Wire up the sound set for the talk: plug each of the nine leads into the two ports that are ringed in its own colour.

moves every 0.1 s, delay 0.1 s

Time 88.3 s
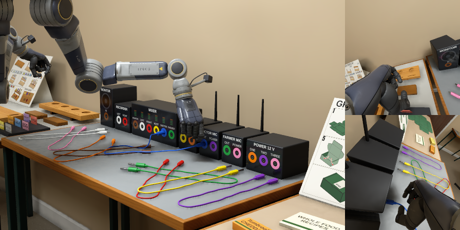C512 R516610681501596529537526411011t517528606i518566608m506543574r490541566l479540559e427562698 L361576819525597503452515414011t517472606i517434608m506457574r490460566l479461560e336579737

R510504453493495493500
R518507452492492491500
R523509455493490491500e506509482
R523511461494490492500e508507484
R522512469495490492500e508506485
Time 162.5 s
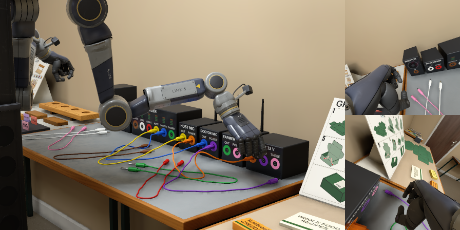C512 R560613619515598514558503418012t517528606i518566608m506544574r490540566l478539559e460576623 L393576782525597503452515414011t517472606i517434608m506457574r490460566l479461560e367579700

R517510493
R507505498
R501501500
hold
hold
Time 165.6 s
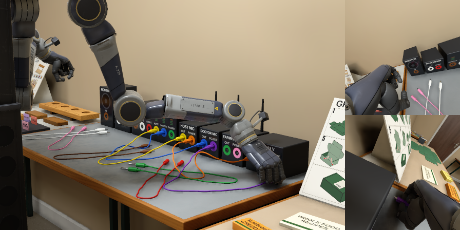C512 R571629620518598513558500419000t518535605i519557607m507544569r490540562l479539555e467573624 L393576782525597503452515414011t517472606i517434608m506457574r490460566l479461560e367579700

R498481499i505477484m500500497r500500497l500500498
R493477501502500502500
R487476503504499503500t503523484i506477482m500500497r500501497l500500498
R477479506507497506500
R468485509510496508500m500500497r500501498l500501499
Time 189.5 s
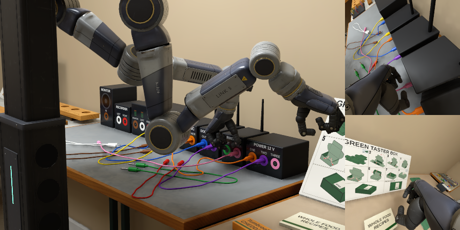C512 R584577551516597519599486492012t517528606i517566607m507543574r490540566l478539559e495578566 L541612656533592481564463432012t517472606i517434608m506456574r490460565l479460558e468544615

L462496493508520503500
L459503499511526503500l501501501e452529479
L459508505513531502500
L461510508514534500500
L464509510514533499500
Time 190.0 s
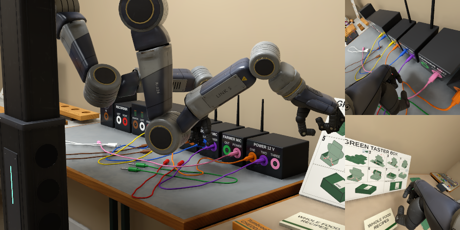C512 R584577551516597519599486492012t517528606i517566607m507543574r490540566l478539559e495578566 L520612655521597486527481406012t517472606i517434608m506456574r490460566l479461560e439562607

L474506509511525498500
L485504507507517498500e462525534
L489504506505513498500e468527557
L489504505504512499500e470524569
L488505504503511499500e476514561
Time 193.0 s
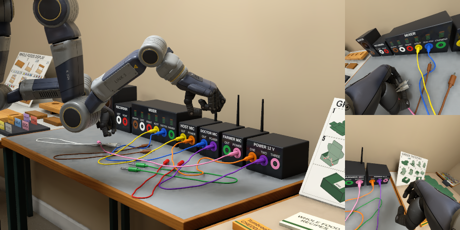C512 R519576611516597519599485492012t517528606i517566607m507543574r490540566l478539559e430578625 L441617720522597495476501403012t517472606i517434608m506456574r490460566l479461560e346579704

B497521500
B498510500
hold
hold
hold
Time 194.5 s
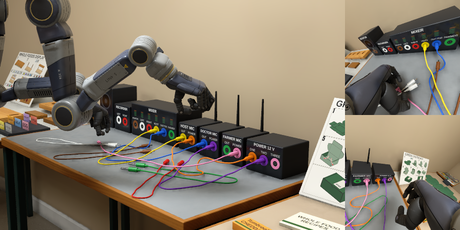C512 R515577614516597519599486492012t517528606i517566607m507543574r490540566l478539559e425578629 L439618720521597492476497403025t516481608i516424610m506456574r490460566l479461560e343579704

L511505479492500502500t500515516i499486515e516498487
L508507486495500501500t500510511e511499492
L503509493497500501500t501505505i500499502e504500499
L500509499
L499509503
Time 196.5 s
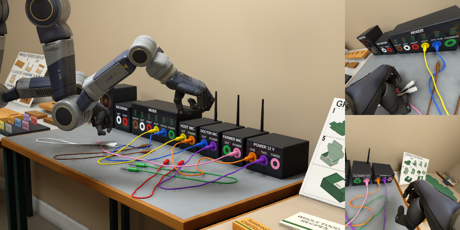C512 R515577614516597519599486492012t517528606i517566607m507543574r490540566l478539559e425578629 L438617723521598494477499403017t517477606i517432608m506456574r490460566l479461560e343579707

L498499500t500498499i501505498m500500499r500500499l500500499
Lt499504500i500502500m500501500r500500499l500499500
Lt500499500m500500501r500501500
Lt501494498i501506498m500500499r500500499l500500499
Lt502484494i503514493m500500497r500500497l500500497
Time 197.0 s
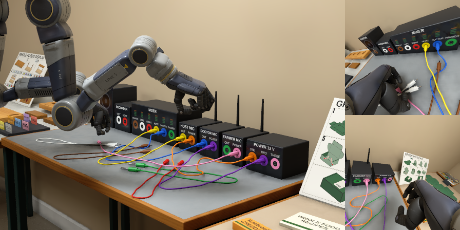C512 R515577614516597519599486492012t517528606i517566607m507543574r490540566l478539559e425578629 L438617723521598495477500403011t517473606i518436607m506457574r490460566l479461559e343579707

L498500500t500499500i499500500m499500500r500499500l500501500
L498501500i498492503m500500502r500500502l500500501
Lr500500502
hold
Lt500501501
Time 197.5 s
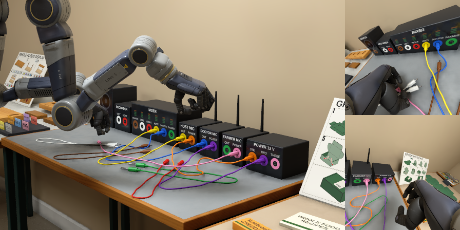C512 R515577614516597519599486492012t517528606i517566607m507543574r490540566l478539559e425578629 L438617723521598494477500403011t517472606i517434607m506457574r490460566l478461559e343579708

hold
L500500496499501500500t499509501i499491500
L502501490497504500500t498515505i498483507
L504502484495506501500t498517512i498479517
L506504480493507502500t500517516i499487515
L505507483493507502500t500510511
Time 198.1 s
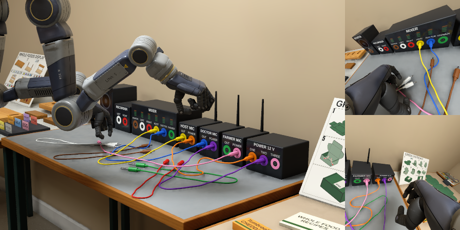C512 R515577614516597519599486492012t517528606i517566607m507543574r490540566l478539559e425578629 L440619717518597486469492405042t516491620i515411623m506457574r490460566l478461559e344579706

L502509491t501504505i500499502
L500509498499501500500t500501501
L500508502t501501500
L500507505t499501500
L501506507
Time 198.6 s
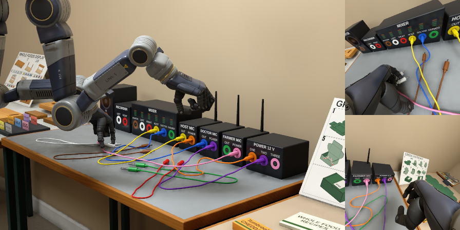C512 R515577614516597519599486492012t517528606i517566607m507543574r490540566l478539559e425578629 L441623715517597482466489407048t516497624i515410625m506457574r490460566l478461559e344579706

L502505510
L504502515
L504500517
L504500514
L502498509i500498500
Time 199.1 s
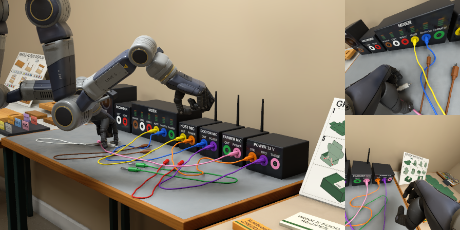C512 R515577614516597519599486492012t517528606i517566607m507543574r490540566l478539559e425578629 L443625722517597482466489407048t515497624i515411625m506457574r490460566l478461559e346579704

L500495504
L498490501t500496497i500506490
L496485500501500499500t501490489i501512483
L491485500504500499500t500489483i501510484
L486488500506500498500t500492486i501509492
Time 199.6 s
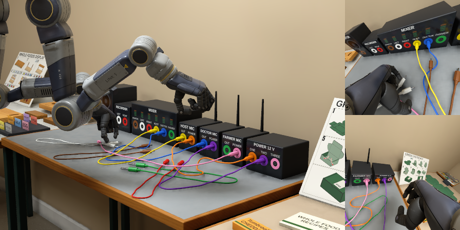C512 R515577614516597519599486492012t517528606i517566607m507543574r490540566l478539559e425578629 L442619723518597485466492406032t516486614i516422610m506457574r490460566l478461559e345579705

L485492500507500497500t500491492i501510498
L488496501506500498500t501490498i501505500
L492498500503500499500t502490499i501505500
L496499499501500499500t500500499i500503499l501500500
Lt500495498i501511496m500500497r500500498l501500499
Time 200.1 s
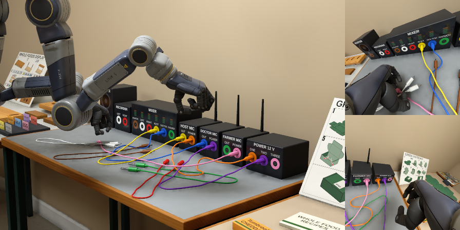C512 R515577614516597519599486492012t517528606i517566607m507543574r490540566l478539559e425578629 L437617724521598493466501406015t517474606i517432608m506457574r490460566l478461559e339579712

Lt500500501i500502500m499500500r500500501l501500500
Lt501498501m500500501r500500501l500500501
Lt500498499i500502500m500500501r500499500l500500501
L503502499500500501500t500499500i500499501r500499500
L509505497500501502500r499500500
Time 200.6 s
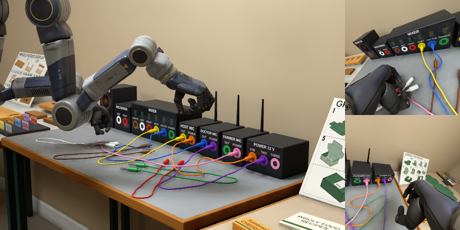C512 R515577614516597519599486492012t517528606i517566607m507543574r490540566l478539559e425578629 L438617723520598493466500406010t517471606i518437607m506457574r490459566l479461560e340579711

L518509494501502502500r500501500
L526514491501502503500
L526516491501502503500
L519515493501501502500
L509515496
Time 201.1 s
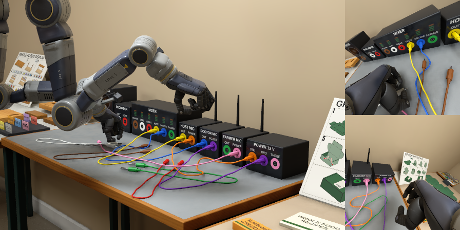C512 R515577614516597519599486492012t517528606i517566607m507543574r490540566l478539559e425578629 L450625719515599494463500407011t517472607i518434608m506457574r490460566l479461560e352578698

L501514499500500500500
L494510503
L489505505
L486501505
L485500505
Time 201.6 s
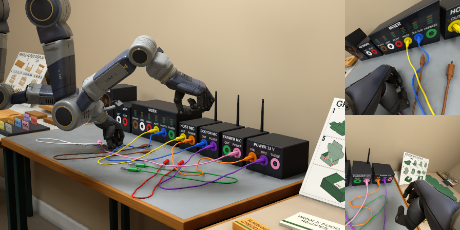C512 R515577614516597519599486492012t517528606i517566607m507543574r490540566l478539559e425578629 L447630720515599494463500407011t517472607i518434608m506457574r490460566l479461560e350578701

L486500505
L489499504
L492499502
hold
Li499500499
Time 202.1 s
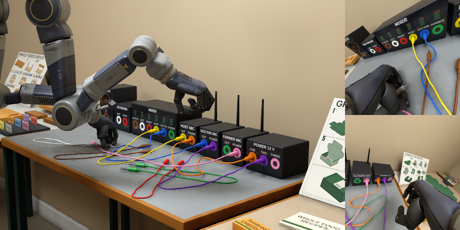C512 R515577614516597519599486492012t517528606i517566607m507543574r490540566l478539559e425578629 L442630722515599494463500407011t517472607i518434608m506457574r490460566l479461560e345579705

Lt500496500i500504500
Lt500495500i500505500
hold
Li501505500
Li501505500
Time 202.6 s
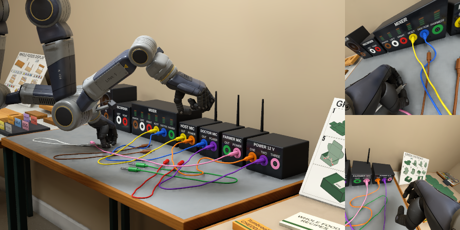C512 R515577614516597519599486492012t517528606i517566607m507543574r490540566l478539559e425578629 L442630722515599494463500407004t517467607i518439608m506457574r490460566l479461560e345579705

Lt500498500i500503500
Lt501494496i501507496m500500499r500499499l500500499
Lt502486491i503514490m500500497r500500497l500500497
Lt503479486i505520485m500500497l501500497
Lt503482489i504517488m500500497r500500497
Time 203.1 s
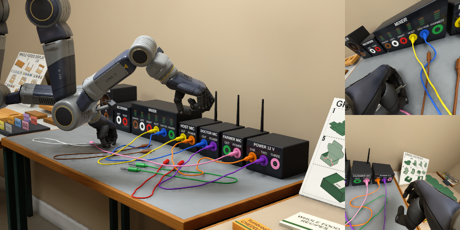C512 R515577614516597519599486492012t517528606i517566607m507543574r490540566l478539559e425578629 L442630722515599494463500407001t517465605i518442607m506457571r490460563l479461557e345579705

L499499501t502485492i503516491m500500497r500500497l501499498
L499496501t501490495i502512494m500500497r500500497l501500498
L499492500t501490495m500500497r500500497l500500498
L499487500m500500497r500500497l500500498
L499485500
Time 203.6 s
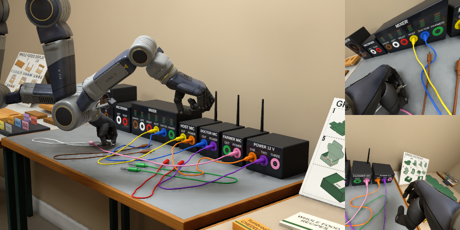C512 R515577614516597519599486492012t517528606i517566607m507543574r490540566l478539559e425578629 L442627722515599494463500407001t517465605i518443608m506457566r490460559l479460554e345579705

L499486500m500500497r500499498l500499498
L498490500
L499494500
Lm500499499r499499499l500499499
hold
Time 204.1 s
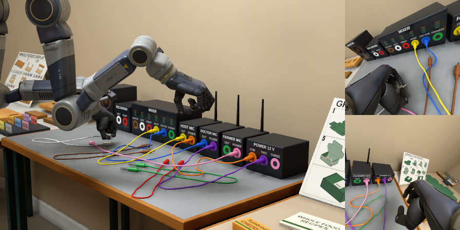C512 R515577614516597519599486492012t517528606i517566607m507543574r490540566l478539559e425578629 L443622722515599494463500407001t517465606i518443608m506456563r490459557l478459551e346579705

hold
Lt502490495m500499500r500498499
hold
L498497501
L497493501
L493486505499496499500
L488480511497491500500
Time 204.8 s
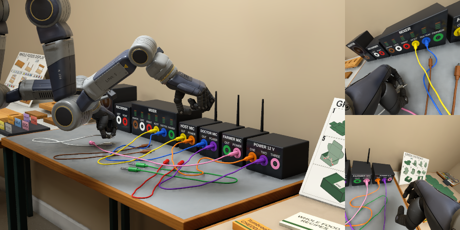C512 R515577614516597519599486492012t517528606i517566607m507543574r490540566l478539559e425578629 L442620723515599494463500407001t517465606i519443608m506455563r490457556l478458551e345579705

L482476520496485500500
L476475528494479500500
L474479536493475500500t502488494i502512492
L476486542492473500500t502486493i503515491e512498488
L479493546492472499500t503483491i500517488e520497484
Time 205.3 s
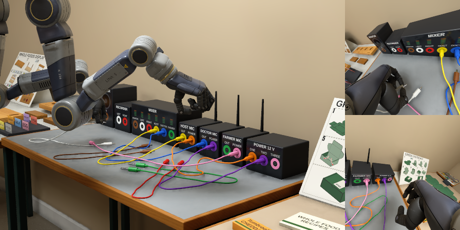C512 R515577614516597519599486492012t517528606i517566607m507543574r490540566l478539559e425578629 L432608737518598490499490401001t517465606i524444608m506455563r490457556l478458551e348579703

L483500549493473498500t504486492i497514490e527496484
L488506551494473497500t504490495i500511493m500500499l500499499
L492510551494475497500t503488494i501512492
L496513548495478496500t503485492i502514490
L499514542497481496500t503483490i504516488
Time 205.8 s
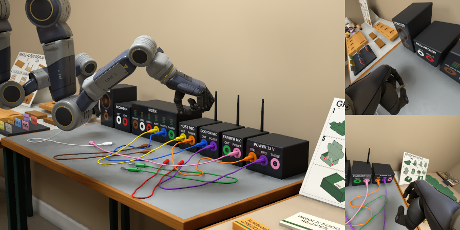C512 R515577614516597519599486492012t517528606i517566607m507543574r490540566l478539559e425578629 L426610764529595487545475414001t518465606i519443608m506455562r490457556l478458550e367574697

L500512533498485497500t503481488i504519486l500501500
L500508522499490498500t504478487i505520485m500500501
L499504512500495499500t504476485i506522483
Lt503478486i505521484
Lt503482489i504518487m500500499r500499499l500499500
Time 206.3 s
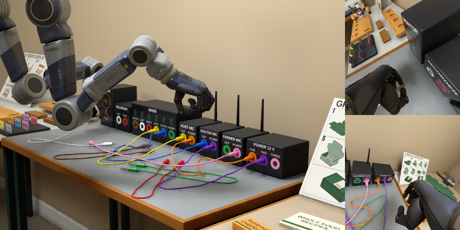C512 R515577614516597519599486492012t517528606i517566607m507543574r490540566l478539559e425578629 L426615777535593491560470426001t518465606i518443608m506455563r490457556l478458550e376571700

Lt502486493i503514491m500499498r500499498l500499499
L499500500t501490495i502511493
Lr499500500l501500500
Lm500501501
hold
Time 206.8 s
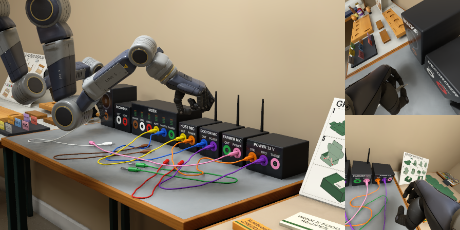C512 R515577614516597519599486492012t517528606i517566607m507543574r490540566l478539559e425578629 L426615777535593491560471426001t518466606i518443608m506455562r489456555l478458550e376571700

hold
hold
L503502503500499500500
L508504507
L514506512499499500500
L517509515499499501500
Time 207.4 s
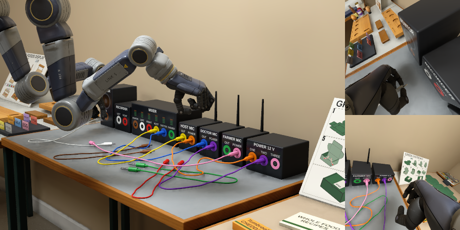C512 R515577614516597519599486492012t517528606i517566607m507543574r490540566l478539559e425578629 L430617780534593491561470427001t518466606i518443608m506455562r489456555l478458550e381569702

L518509515
L516506514500499500500t502487493i503513491r500501501l500501501
L510503510t502484491i503516489
L505501505t502485492i503515490
L503499503t501489495i502511493r500499499
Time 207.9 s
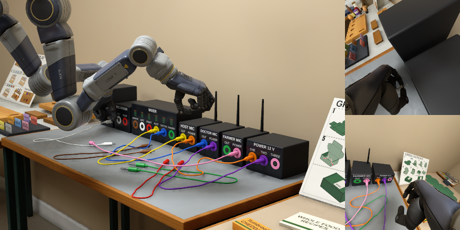C512 R515577614516597519599486492012t517528606i517566607m507543574r490540566l478539559e425578629 L438620786534594490562470428001t518465606i519443608m506455562r489457556l477459551e389565708

L503499504t502490495
L504500504500497500500
L505500504499495501500
L505499503498493502500
L505498503498492502500
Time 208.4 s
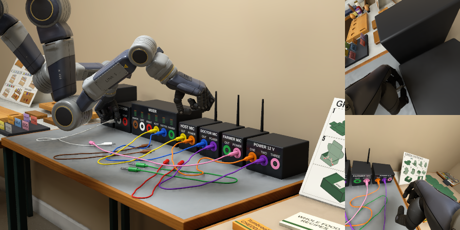C512 R515577614516597519599486492012t517528606i517566607m507543574r490540566l478539559e425578629 L441620788533594491567470432001t518466606i518443608m506455562r489456555l477459551e393561712

L505498503499492502500
L504499504499492502500
L505499503498492501500
L506498504499494501500t502487494i503513491
L507499505500497501500t503484492i504516489
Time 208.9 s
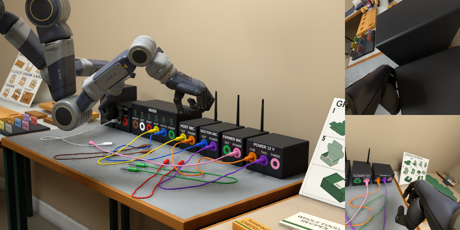C512 R515577614516597519599485492012t517528606i517566607m507543574r490540566l478539559e425578629 L442620789530595493578472444001t517465606i518443608m506455562r489456555l477459551e398556717

L507499506500499500500t503482490i504518487
Lt505480489i505520485
L506499505t505478485i505522483
Lt506477485i506523482
hold
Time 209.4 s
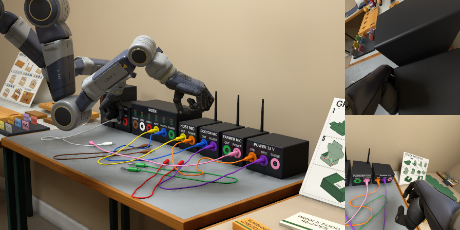C512 R515577614516597519599485492012t517528606i517566607m507543574r490540566l478539559e425578629 L443620790531595494578471445000t514464605i519443608m506455562r489456555l477459551e399555718

hold
Li505519485
hold
hold
L504499503498518502500
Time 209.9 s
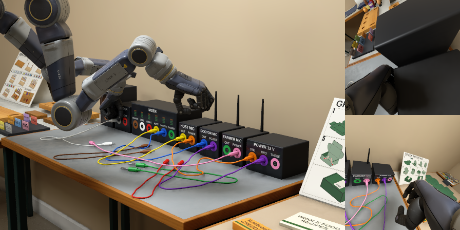C512 R515577614516597519599485492012t517528606i517566607m507543574r490540566l478539559e425578629 L443620791531595495578472444000t513462605i519445606m506455562r489456555l477459551e399556718

L503499503497533503500e496505497
L504499503497525502500
L506499503498510501500
hold
hold
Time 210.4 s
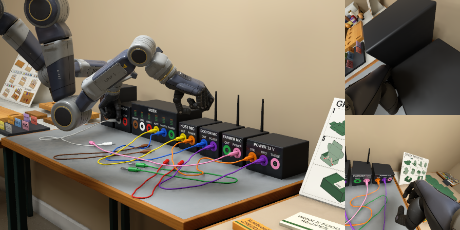C512 R514576614516597519599485492012t517528606i517566607m507543574r490540566l478539559e426578629 L443620791527595486559472424000t513462605i519445606m506455562r489456555l477459551e396559716

hold
hold
L503500501498502501500
L498500499499501500500t506484489i504516489
L498500499499501501500t502494497i501506497
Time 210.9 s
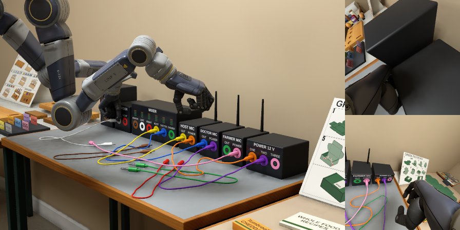C512 R515577614516597519599486492012t517528606i517566607m507543574r490540566l478539559e426578629 L443620791528595487559473424000t513462605i519445606m506455562r489456555l477459551e395559715

Lt500501500i500499500
Lt500502500i500498500
L499500499499501500500t501503500i500497500
Lt500504500i499496500
Lt502506501i499492501m500501505r500502504l501501504
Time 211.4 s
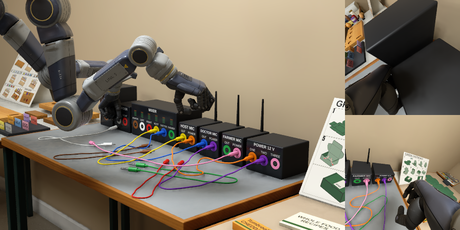C512 R515577614516597519599486492012t517528606i517566607m507543574r490540566l478539559e426578629 L443620790527595487559472424002t513466605i519442606m506455562r489456555l477459551e396559714

Lt503504501i499492501m500502507r501504505l501501503
Li499494501m500502508r500501504l501502505
Lt502501501i499496501m500500506r500502504l500500503
L497500499m500499505l500500503
L492501494500499498500i500502500r500501503
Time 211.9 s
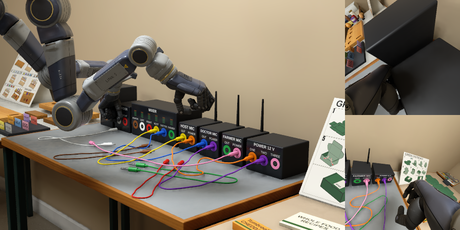C512 R515577614516597519599486492012t517528606i517566607m507543574r490540566l478539559e426578629 L442620790527595486559472424010t517470606i517433608m506457573r490460562l478460557e395560714

L485501488501497496500l501500502
L481501484502497495500r500500502
L482501485503497495500r500500502
L488501491i500501500l500501501
Lr500499501
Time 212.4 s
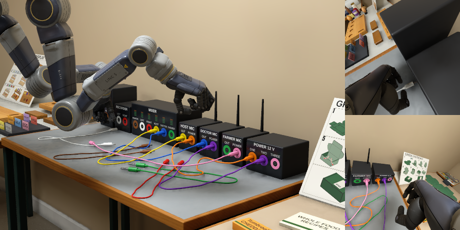C512 R515577614516597519599486492012t517528606i517566607m507543574r490540566l478539559e425578629 L435621784534593491561471426009t517470607i517435608m506456574r490461565l478460559e386567705

hold
hold
Ll501500500
hold
hold
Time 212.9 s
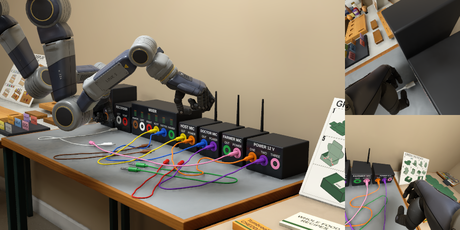C512 R515577614516597519599486492012t517528606i517566607m507543574r490540566l478539559e426578629 L435621784534594491561471426009t517470607i518436608m506456574r490460566l479461559e386567705

L499499499
hold
L499499500
hold
hold
L499500500502500501500t500502500i500498500
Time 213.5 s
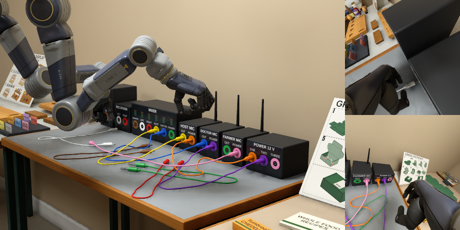C512 R515577614516597519599486492012t517528606i517566607m507543574r490540566l478539559e426578629 L435621784534594491561471426009t517470607i518436608m506456574r490460566l479461559e386567705

L501502501504501503500
L503504502507501505500
L504505503510501507500
L505506503511502508500
L504507504511502508500
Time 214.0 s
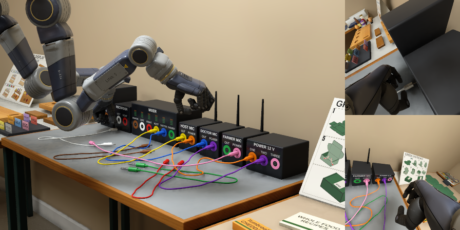C512 R515577614516597519599486492012t517528606i517566607m507543574r490540566l478539559e426578629 L437623785524597504561488422012t517472607i518434608m506456574r490460566l479461559e385567706

L503508503509502506500
L502509502506501504500
L500510501
L499510500
L498508500
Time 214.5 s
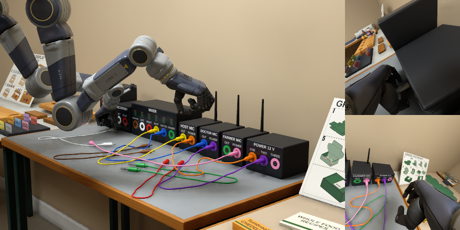C512 R515577614516597519599486492012t517528606i517566607m507543574r490540566l478539559e426578629 L438629787518598513560500420012t517472607i518434608m506456574r490460566l479461559e386567707

L498505500
hold
L499500500
Lt500496500i500504500
Lt501495500i501505500
Li501505500
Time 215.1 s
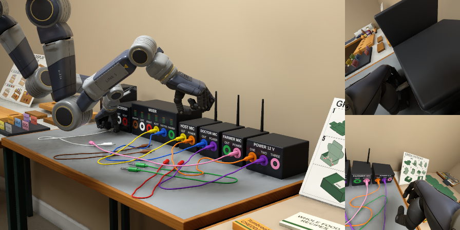C512 R515577614516597519599486492012t517528606i517566607m507543574r490540566l478539559e426578629 L438630787518598513560500420009t517470607i518436608m506456574r490460566l479461559e386567708

Li500505500
Lt500499500i500505500
Lt500498500i501505500
Lt500497497i501504497
Lt502487492i503513491m500500497r500500497l500500498
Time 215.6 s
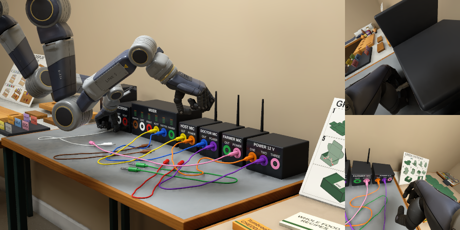C512 R515577614516597519599486492012t517528606i517566607m507543574r490540566l478539559e426578629 L438630787518598513560500420003t518467607i519442609m506456574r490460566l479461559e386567708

Lt503478486i504520485
Lt503477485i505521485m500500497r500500497l501500497
Lt503476485i505522484m500500497r500500497
L499497500m500500497r500500497l501499498
L499493500m500500497r500500497l500500498
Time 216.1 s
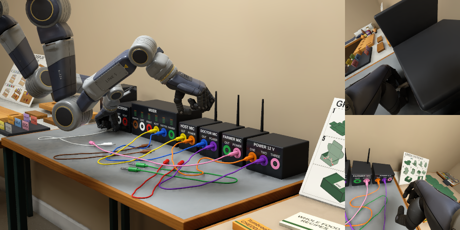C512 R515577614516597519599486492012t517528606i517566607m507543574r490540566l478539559e426578629 L438630787518598513560499420000t518465605i519443607m507456569r490460562l479461556e386567708

L498485499m500500497r500500497l500500498
L496479498499500499500e501498493
L491476495496500497500i505523483m500500497r500499497l500499498
L484475490492499494500
L477480485488498491500
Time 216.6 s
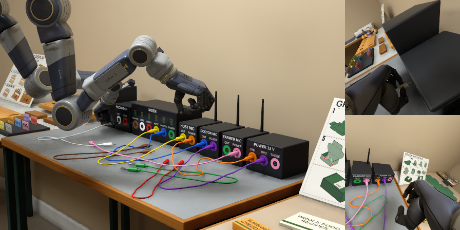C512 R515577614516597519599486492012t517528606i517566607m507543574r490540566l478539559e425578629 L436620785521597509560494420000t518464605i519443607m507456565r490459558l479460553e383568703

L475487483486497490500m500499498r500499499l500499499
L479493486489498492500
L485497491492499494500
L492499495r499499499l500499499
hold
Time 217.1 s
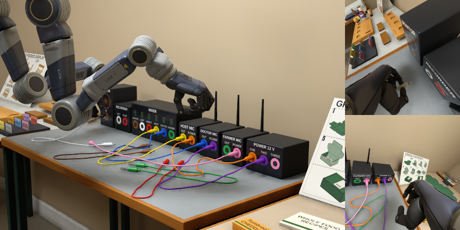C512 R515577614516597519599486492012t517528606i517566607m507543574r490540566l478539559e425578629 L426615778535593491560471426000t518465605i519443607m507455563r490458556l478459551e377571700

hold
hold
hold
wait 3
L502503503499500500500
L506505507
